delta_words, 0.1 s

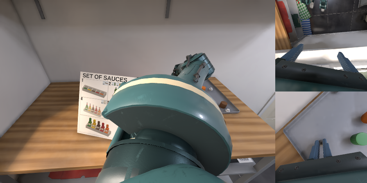R 294 506 761, 22 86 46, 90 1 -44, 12. L -463 145 -165, 0 100 0, -25 0 -97, 110. Base. Head -76 36. Camera 1399, 0 59 81, 100 0 0

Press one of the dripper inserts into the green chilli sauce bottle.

R left 7 up 30 tipaway 0 close 4 L right 0 B500500500
